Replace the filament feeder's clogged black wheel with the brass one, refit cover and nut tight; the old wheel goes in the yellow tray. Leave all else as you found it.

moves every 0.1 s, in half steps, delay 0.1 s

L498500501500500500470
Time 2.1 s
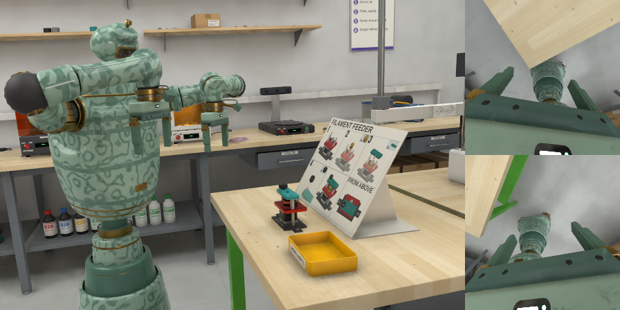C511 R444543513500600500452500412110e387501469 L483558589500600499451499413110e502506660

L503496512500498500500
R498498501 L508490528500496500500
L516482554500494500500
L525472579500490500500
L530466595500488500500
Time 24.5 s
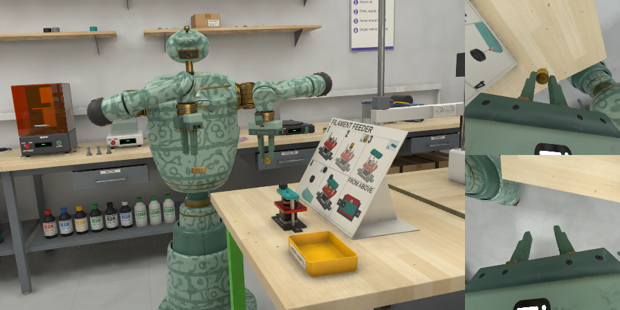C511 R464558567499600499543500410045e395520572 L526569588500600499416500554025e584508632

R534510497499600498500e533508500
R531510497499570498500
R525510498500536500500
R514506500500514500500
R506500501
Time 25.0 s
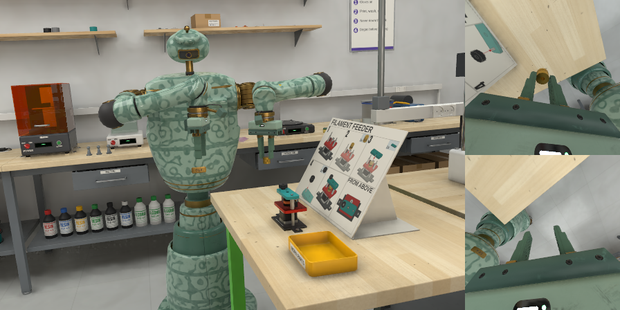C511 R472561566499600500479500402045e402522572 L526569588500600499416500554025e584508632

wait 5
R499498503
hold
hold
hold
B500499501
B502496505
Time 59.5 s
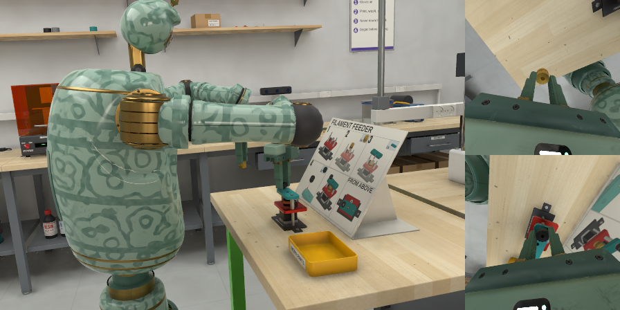C511 R531578528499600501561500579024e533524455 L505569577501600500455500411025e456508631

R500492500500394500500
R500492500500394500500
R500492500500394500500
R500492500502392499500
R500492500502394499500
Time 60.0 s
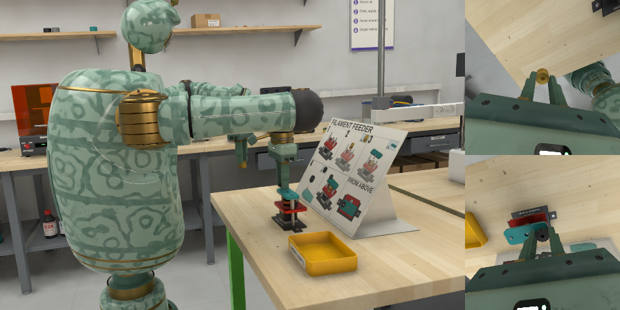C511 R531578528499600501467499594024e533517455 L505569577501600500455500411025e456508631

R500492500502392499500
R501492502502394499500
R501492502502392499500e499484506
R501492502502392499500
R501492502502392499500
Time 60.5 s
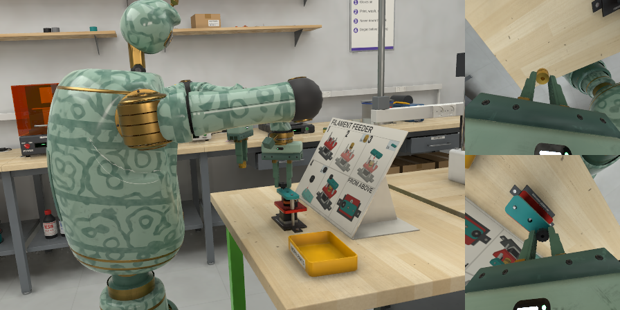C511 R531578528499600500403499522024e533512456 L505569577501600500455500411025e456508631

R499492503502392499500
R499492503502394499500
R498492501502394499500
R498492501502392499500
R498492501500394500500
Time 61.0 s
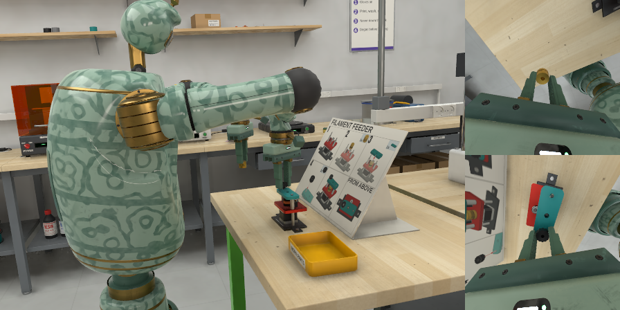C511 R531578528499600500429500429024e533507457 L505569577501600500455500411025e456508631

R498492501500394500500
R498492501502394499500
R498492501500394500500
R498492501500392500500
R497498499500400500500
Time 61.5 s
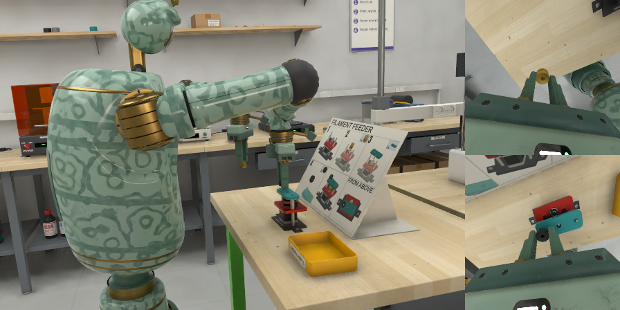C511 R531578528499600501521501402024e532503458 L505569577501600500455500411025e456508631

R499500498500438500500
R500500500500478500500
hold
R499500498
R499498498
R499492498
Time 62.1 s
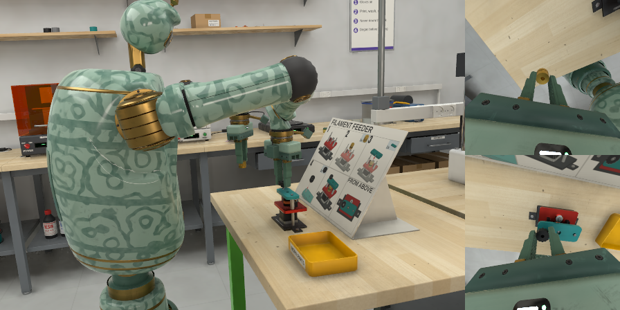C511 R531578528499600501556501417024e531501458 L505569577501600500455500411025e456508631

R499486498
R499478498
R498472497
R489478476
R477488450
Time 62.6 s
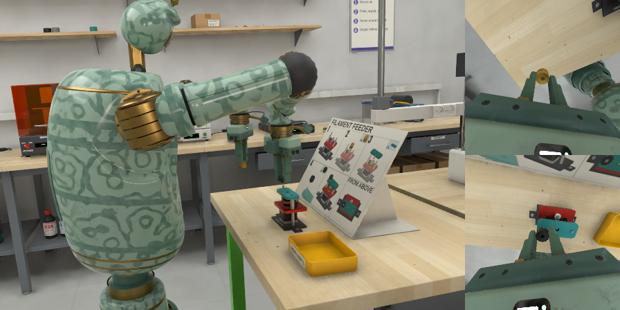C511 R531573528499600501556501417024e531498457 L505569577501600500455500411025e456508631

R468500425
R463512412
R458518406
R459520403e496510412
R460524405
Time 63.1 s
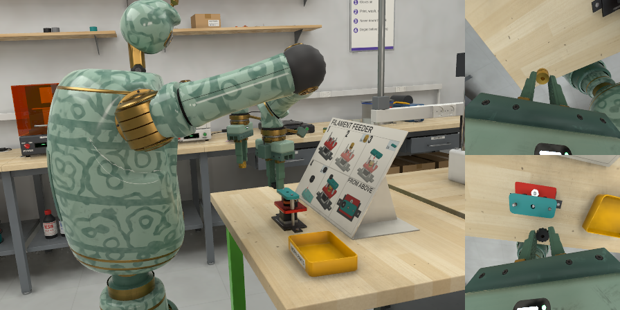C511 R523574509500600501556501417024e531497439 L505569577501600500455500411025e456508631

R463536412
R472560435
R484580460
R493586481
R496576493
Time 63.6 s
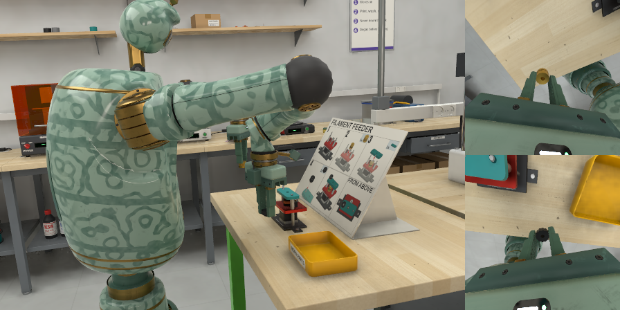C511 R515588489500600501556501417024e530504423 L505569577501600500455500411025e456508631

R496552498
R499534498500500500500
R500522500
R500518500
hold
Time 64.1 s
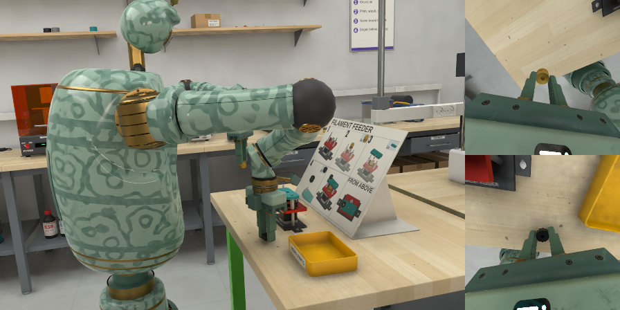C511 R515602488499600501556501417024e532514425 L505569577501600500455500411025e456508631

hold
R499502498
hold
R500502500500500500514
hold
hold
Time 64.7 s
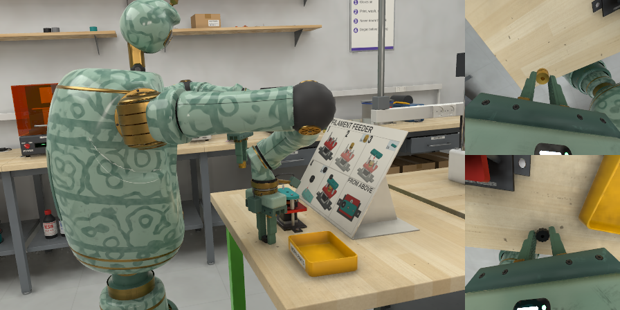C511 R515603488499600501556501417038e532514425 L505569577501600500455500411025e456508631

hold
R497490499
R497476499
R500452500
R500428500
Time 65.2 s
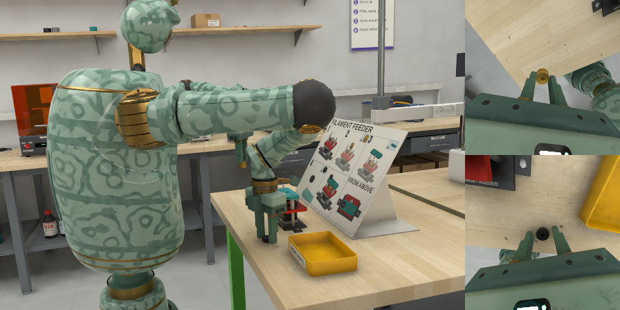C511 R515599488499600501556501417038e531510424 L505569577501600500455500411025e456508631

R500410504500504500540
R504404509500514500540
R516414528498522501540
R530434554498524501533
R542458576500524500500
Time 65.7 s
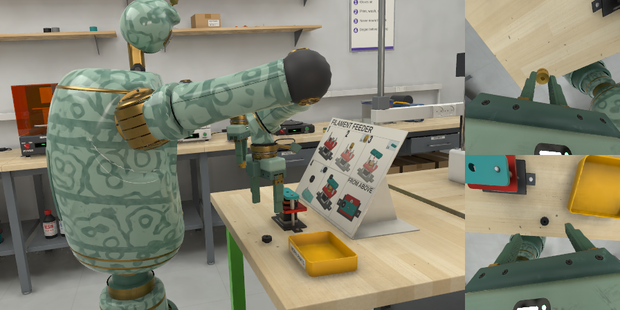C511 R517578491500600501548501412087e529499423 L505569577501600500455500411025e456508631

R548476586500524500500
R550488585500524500500
R548492581502522499500
R540494569502518499500
R529496548502510499500
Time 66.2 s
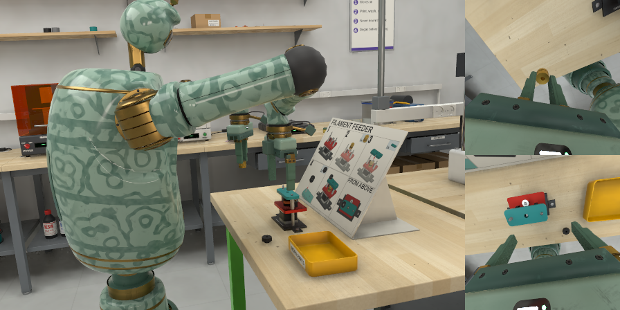C511 R529572513499600500528500404110e532498442 L505569577501600500455500411025e456508631

R516498528502504499500
R507498510502502499500
hold
hold
hold
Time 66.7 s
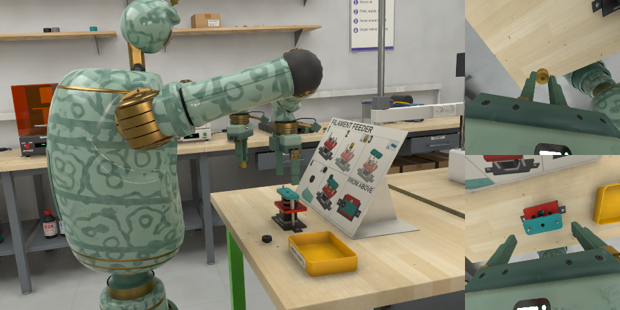C511 R533571520499600501522501403110e532498449 L505569577501600500455500411025e456508631

hold
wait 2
R499514498
R499530498
R497538499
R498538501499498498500
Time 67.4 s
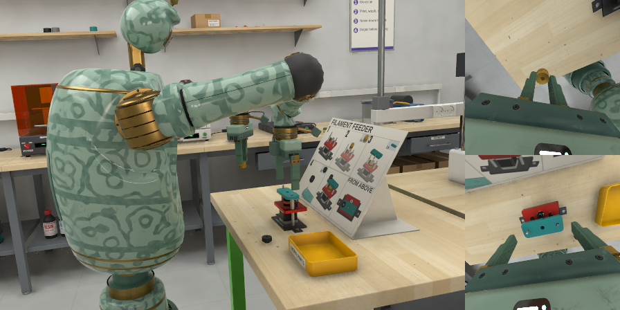C511 R533575520499600501522501403110e532500449 L505569577501600500455500411025e456508631

R500532500
R499524498
R497514499
hold
hold
